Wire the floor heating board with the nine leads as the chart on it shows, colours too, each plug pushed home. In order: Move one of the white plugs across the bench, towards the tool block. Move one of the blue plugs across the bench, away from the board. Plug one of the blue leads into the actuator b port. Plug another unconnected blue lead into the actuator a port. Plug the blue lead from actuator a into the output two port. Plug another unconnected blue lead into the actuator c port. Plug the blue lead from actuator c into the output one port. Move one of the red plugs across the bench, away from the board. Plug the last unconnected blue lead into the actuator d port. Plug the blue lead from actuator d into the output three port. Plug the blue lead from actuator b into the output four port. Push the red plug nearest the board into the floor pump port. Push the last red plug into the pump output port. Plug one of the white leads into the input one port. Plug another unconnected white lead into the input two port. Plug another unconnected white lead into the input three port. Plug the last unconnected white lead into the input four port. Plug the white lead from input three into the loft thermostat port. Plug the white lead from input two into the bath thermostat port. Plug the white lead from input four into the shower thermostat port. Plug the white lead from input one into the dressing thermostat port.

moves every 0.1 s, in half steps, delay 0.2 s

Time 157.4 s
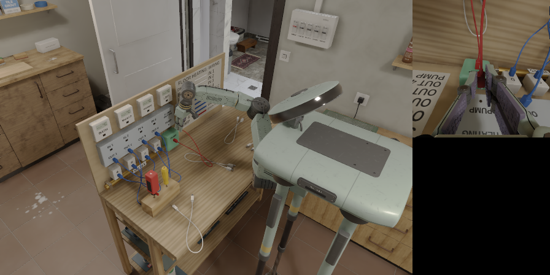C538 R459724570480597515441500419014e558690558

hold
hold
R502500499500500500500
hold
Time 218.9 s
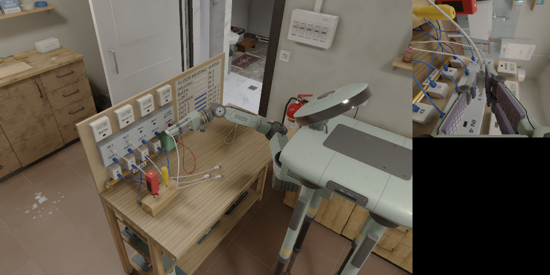C538 R452704529412517456487401489013e585735561

R417538528489502513500e424560477
R439532522493502508500e448536482
R467516510496502505500
hold
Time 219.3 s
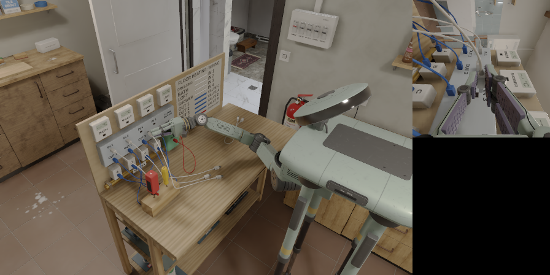C538 R433711535411503455498400498013e570747557

hold
hold
hold
hold
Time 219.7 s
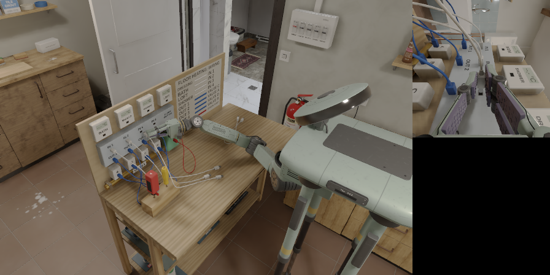C538 R429713536410500456500400500013e567749556

hold
R499500498
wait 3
R498500501500498500500
R496500505501496502500
R493500508504494502500
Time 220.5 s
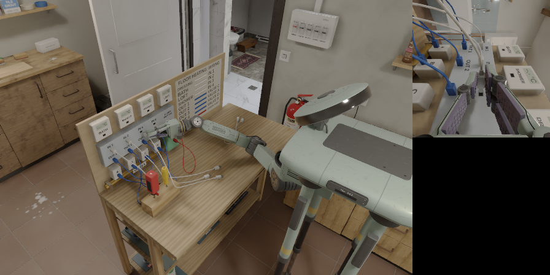C538 R429713536410500455500400500013e566750556

R493500508504492502500
R493500508501494502500
R491500505
R494500506
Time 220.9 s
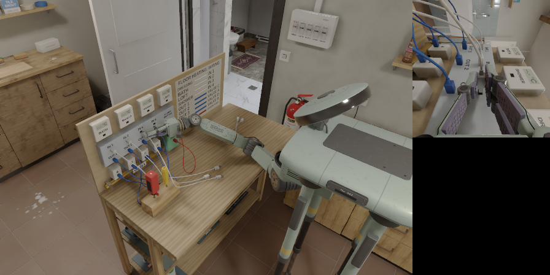C538 R428713538413500451501400498013e563751555

R494500506
R493500504
hold
R496500498
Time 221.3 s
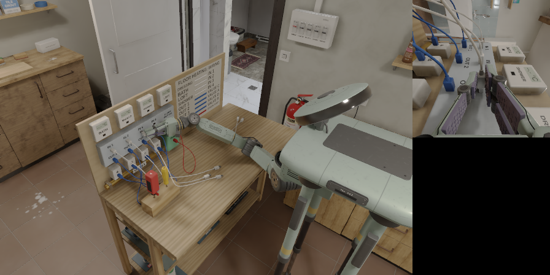C538 R426714539413499451502400498013e561751554

hold
R497500499500496500500
R498500504500490500500
R498500508500484500500
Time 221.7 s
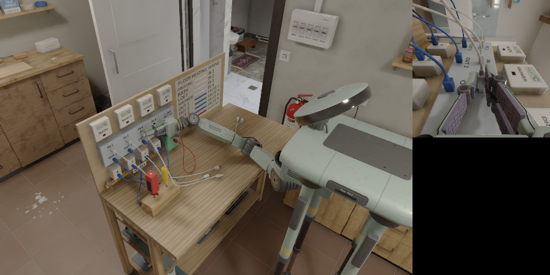C538 R426714539413500451501400498013e561751554

R494500510501486502500
R493498508501490502500
R492498510
R490498511
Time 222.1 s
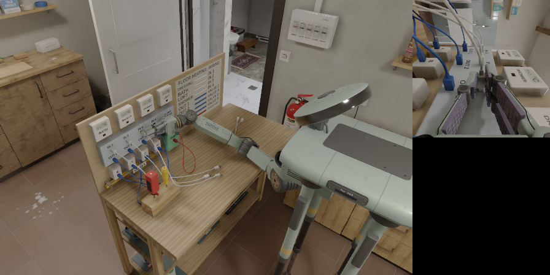C538 R426714540419500441502400498013e555750552

R491498512498500501500
R488498516
R487500517
R490500515
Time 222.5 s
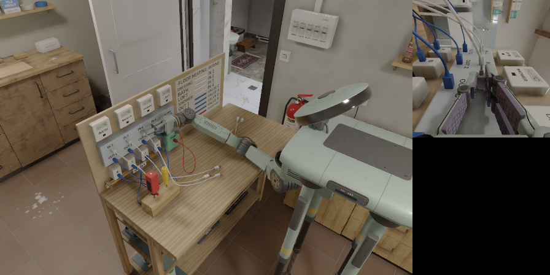C538 R425714541420500439502400498013e553749552

R492500514
R492500510
R493500504
R496500500
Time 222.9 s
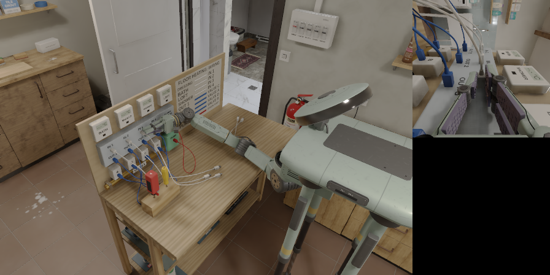C538 R424714542421500439502400498013e551748551

R498498497
hold
R499498498
hold
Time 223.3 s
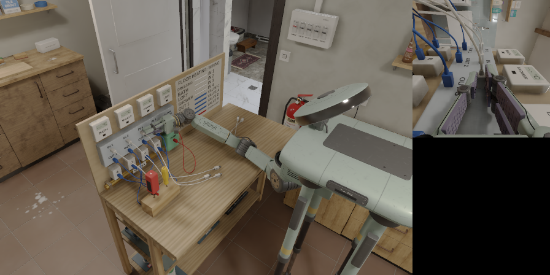C538 R424714542419499441502400498013e553749552

hold
hold
R500498500500500500514
hold
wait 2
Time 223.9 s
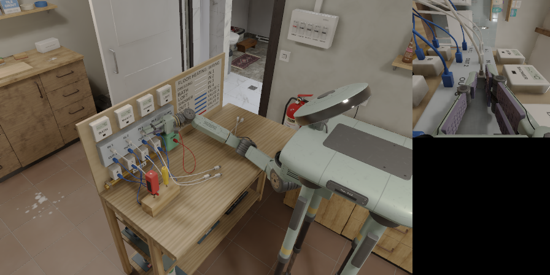C538 R424713542419500441502400498016e553749552

hold
hold
R504500502
R522502515502502499500e524498509
R546502531505504497500e545494518
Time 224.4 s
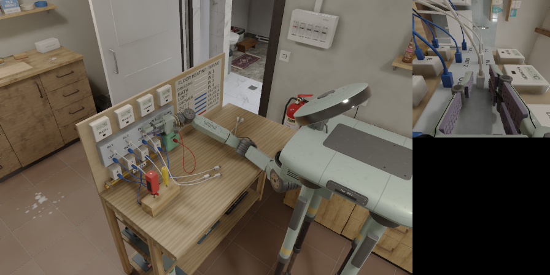C538 R424713542419499441502400498027e553749552

R571500547514510487500e573482527
R588504555522516478500e598462533
R598508561530522471500e610440533
R599512563533526465500e610420526
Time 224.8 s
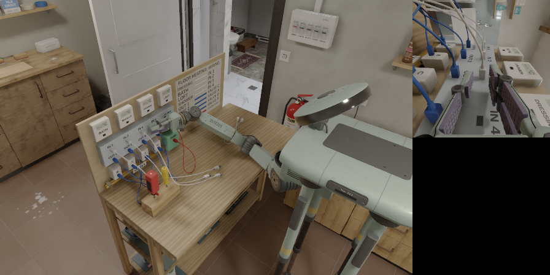C538 R436714550416509446495401491027e569745557

R596516565533528458500e604402516
R598522568533530453500e596388506
R597524571533532449500
R596526574531534445500
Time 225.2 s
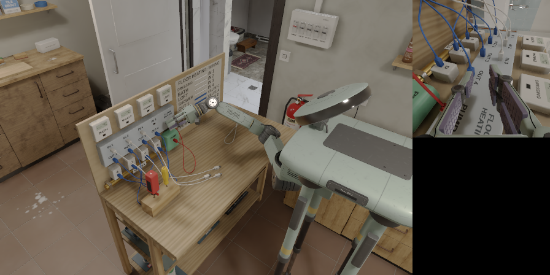C538 R455716562414538467470408474027e587731561

R592528571527536443500e536384479
R592530574523538440500e515384475
R591530572517538442500e495400475
R590534575512538442500e475434485
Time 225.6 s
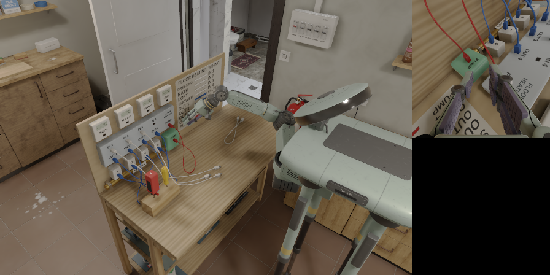C538 R479723580437577504425440471027e602701557

R589536578509540444500e462466494
R587536577505540449500e456496505
R583536574500538456500e460506507
R582538573498536464500e468502505
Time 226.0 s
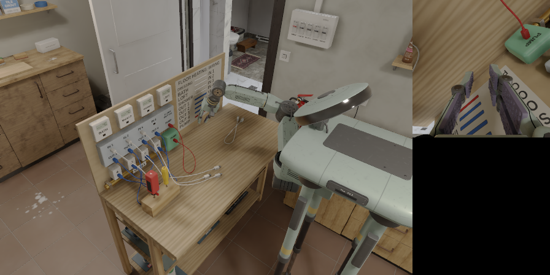C538 R499731597478594525403479493027e596692555

R580538574497536479500e490508503
R577538576498536492500e506514503
R579540579501534497500
R577538576502530499500
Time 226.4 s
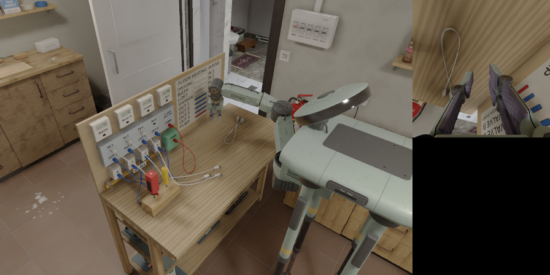C538 R515737611504597525402499518027e593693556

R579540576500528500500
R578538577500524500500e504526507
R576536574501520502500e501520506
R578536575503518501500e499522505
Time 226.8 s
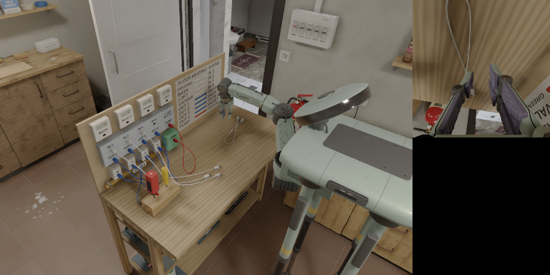C538 R533746629511597523409501541027e595699558

R576540571e497526506
R572540567502502499500
R555538551
R535532533
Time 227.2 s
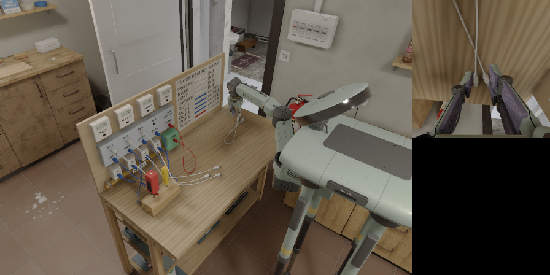C538 R552755647514597522415500553027e594706559

R515520514
hold
hold
R498500501
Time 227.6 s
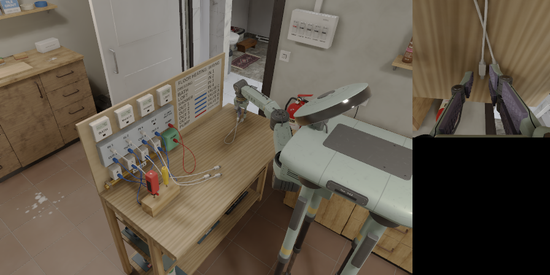C538 R559760653514597522415500553027e593709560

hold
hold
hold
hold
